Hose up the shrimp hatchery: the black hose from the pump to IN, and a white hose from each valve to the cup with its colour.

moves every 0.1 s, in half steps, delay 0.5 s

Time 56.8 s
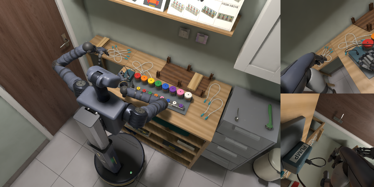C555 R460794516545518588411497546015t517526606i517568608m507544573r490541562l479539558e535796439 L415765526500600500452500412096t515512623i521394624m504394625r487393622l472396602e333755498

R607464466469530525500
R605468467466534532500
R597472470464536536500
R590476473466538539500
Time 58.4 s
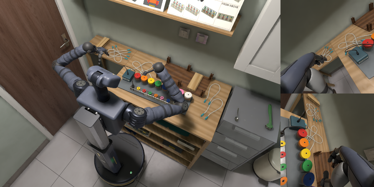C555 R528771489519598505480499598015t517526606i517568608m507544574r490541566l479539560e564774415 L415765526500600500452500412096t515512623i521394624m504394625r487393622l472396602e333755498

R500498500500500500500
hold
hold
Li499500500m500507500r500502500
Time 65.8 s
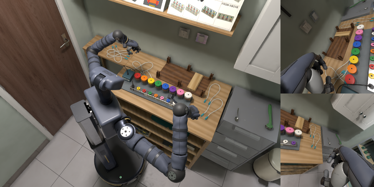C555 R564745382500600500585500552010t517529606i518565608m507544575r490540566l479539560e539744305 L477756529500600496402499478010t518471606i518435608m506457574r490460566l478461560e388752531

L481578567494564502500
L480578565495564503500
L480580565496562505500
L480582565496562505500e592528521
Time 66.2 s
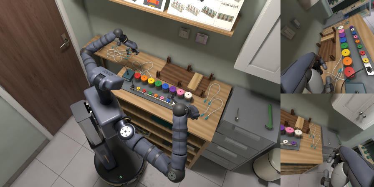C555 R564745382500600500585500552010t517529606i518565608m507544575r490540566l479539560e539744305 L473772543498600492403500523010t518471606i518435608m506457574r490460566l478461560e383753529

L480586565499564506500
L482592561499564506500e609514510
L488598542498560508500e604506503
L490596521500552507500e579502498
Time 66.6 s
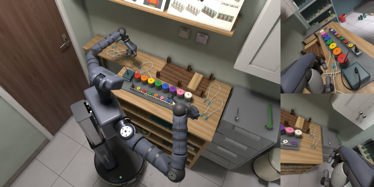C555 R564745382500600500585500552010t517529606i518565608m507544575r490540566l479539560e539744305 L469787556493599489420501560010t518471606i518435608m506457574r490460566l478461560e397761534

L499582488502536506500e529510497
L507562464502520503500
L508542455
L507524461502504499500
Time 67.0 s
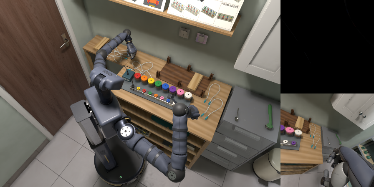C555 R564745382500600500585500552010t517529606i518565608m507544575r490540566l479539560e539744305 L464806569485598491454502589010t518471606i518435608m506457574r490460566l478461560e419764536

L504510478
L504502492
hold
L500500500
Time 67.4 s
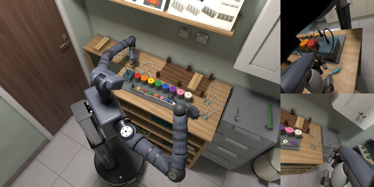C555 R564745382500600500585500552010t517529606i518565608m507544575r490540566l479539560e539745305 L465823564480598495475500597010t518471606i518435608m506457574r490460566l478461560e420767536

L499500503
L507504510498498501500
L514508517
L515516519494498502500
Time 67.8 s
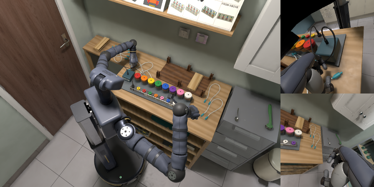C555 R564745382500600500585500552010t517529606i518565608m507544575r490540566l479539560e539745305 L465825561480598496476500597010t518471606i518435608m506457574r490460566l478461560e418768536

L513524515491496501500
L506528505490494502500
L498530497491494501500
L487528492494496502500
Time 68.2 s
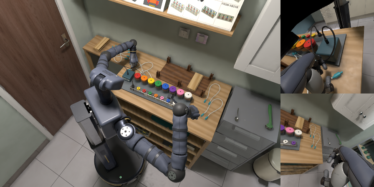C555 R564745382500600500585500552010t517529606i518565608m507544575r490540566l479539560e539745305 L467826563480598494475501597010t518471606i518435608m506457574r490460566l478461560e422768535

L482524491496498501500
L479522490
L480520492
L484516494
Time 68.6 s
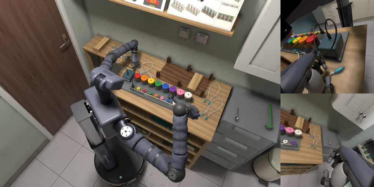C555 R564745382500600500585500552010t517529606i518565608m507544575r490540566l479539560e539745305 L468830565479597487472507596010t518471606i518435608m506457574r490460566l478461560e432772533

L489512495
L493506497
hold
hold
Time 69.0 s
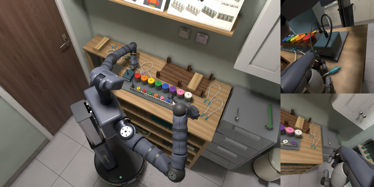C555 R564745382500600500585500552010t517529606i518565608m507544575r490540566l479539560e539745305 L464836562479597484471509595010t518471606i518435608m506457574r490460566l478461560e427774534

L501502497t500496501i500504500
L502502496i500505500
Li501505500
Lt500498500i501505500
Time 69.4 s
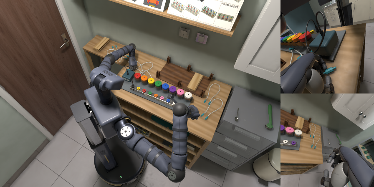C555 R564745382500600500585500552010t517529606i518565608m507544575r490540566l479539560e539745305 L463838562479597485471509595010t518471606i518435608m506457574r490460566l478461560e425775534

Lt500498500i501505500
Lt500501500i500501499
Lt500496497i501506496m500500499r500500499l501500499
Lt501488493i502512492m500500497r500500497l501500497
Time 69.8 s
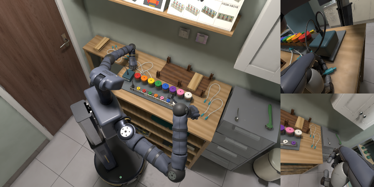C555 R564745382500600500585500552010t517529606i518565608m507544575r490540566l479539560e539745305 L463838561479597485471509595004t518468606i518439608m506457574r490460566l478461560e425775534

Lt502483491i503516490
L499500498500498500500t502485492m500500497r500500497l501500497
Lt501484492i503516491m500500497r500500497
L501494502t500489495i502512494m500500497l500500498
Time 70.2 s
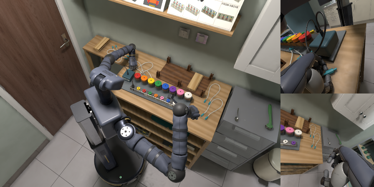C555 R564745382500600500585500552010t517529606i518565608m507544575r490540566l479539560e539745305 L463838561479597484471509595003t518467606i519442607m506457574r490460566l479461560e425775534

L508478509t500494498i501507497m500500497r500500497l500500498
L514458517498498501500i499508496m500500497l500500498
L516436520499494503500t501493496m500500497r500499497l500499498
L514424520499486506500m500500497l500499498e515458504
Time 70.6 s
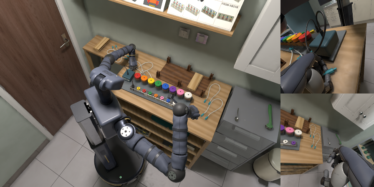C555 R564745382500600500585500552010t517529606i518565608m507544575r490540566l479539560e539745305 L463838561479597484470509595000t518465605i519443607m506457569r490460561l479461556e424775534

L505420514498470508500e487458509
L498424508496456512500t501493496m500499498r500499498l500499498
L495430503495450513500
L495438503495450513500
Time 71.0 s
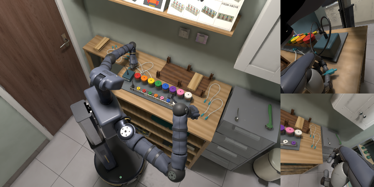C555 R564745382500600500585500552010t517529606i518565608m507544575r490540566l479539560e539745305 L465830564479596483468509594001t517466606i518443608m506457566r490460559l479460553e429772534

L494440502494450512500m500499499r499498499l500499500
L494442499492450513500
L494442499491448511500
L494440499490448510500
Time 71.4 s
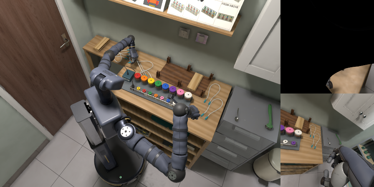C555 R564745382500600500585500552010t517529606i518565608m507544575r490540566l479539560e539745305 L466814566477594475442507581001t518466606i518443608m506456563r490459556l478459551e423765536

L494438495487450509500t502492496i502509495
L497434492487450509500
L499428488486450507500t501492496
L500422486483450504500
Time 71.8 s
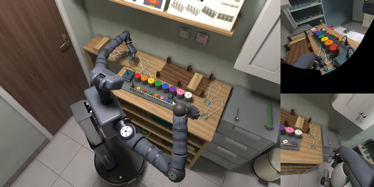C555 R564745382500600500585500552010t517529606i518565608m507544575r490540566l479539560e539745305 L465801565480590462416504554002t518466606i518443608m506455562r490457556l478458551e411761536

L502418482482452503500
L504414481482452503500
L507412478481454501500t501493497i501508496
L507412475482458498500t501492496i501508495
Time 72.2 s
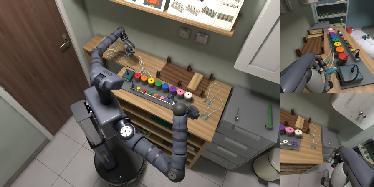C555 R564745382500600500585500552010t517529606i518565608m507544575r490540566l479539560e539745305 L465784563493584447401502515002t518466606i519443608m506455562r490457556l478458551e399757534

L508412473481460496500t501493496
R500500500 L509414472482464495500
L511416473484466494500
L509424474485470493500
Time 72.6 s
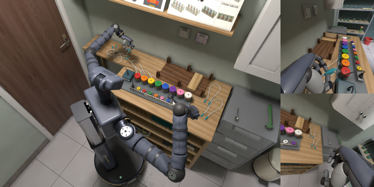C555 R564745382500600500585500552010t517529606i518565608m507544575r490540566l479539560e539745305 L466766558512577437402500481002t518466606i519443608m506455562r490457556l478458551e387753531

L508440480489478495500
L506458484492486496500
L504478492
Lt500493497
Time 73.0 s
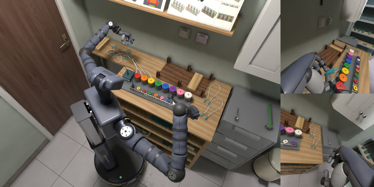C555 R564745382500600500585500552010t517529606i518565608m507544575r490540566l479539560e539745305 L469750553530569434409500459002t518466606i518443608m506455562r490457556l478458551e379751527

hold
hold
L500500500500498500500
hold
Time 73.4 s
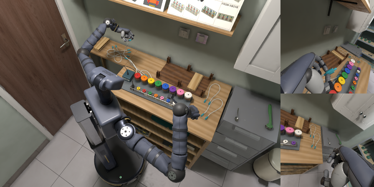C555 R564745382500600500585500552010t517529606i518565608m507544575r490540566l479539560e539745305 L470740550540564434414500448002t518466606i518443608m506455562r490457556l478458551e377750526

L500500500500500500500
L502494499500500500500
L504476499500496500500
L509458499500492500500
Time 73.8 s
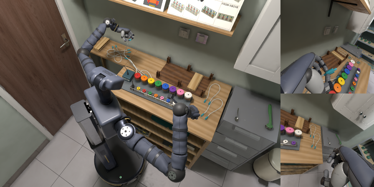C555 R564745382500600500585500552010t517529606i518565608m507544575r490540566l479539560e539745305 L471740550540564434415500448002t518466606i518443608m506455562r490457556l478458551e377750526

L510442498500490500500
L513434498500488500500
L515432497501486502500e537488515
L515432497501486502500e538480513
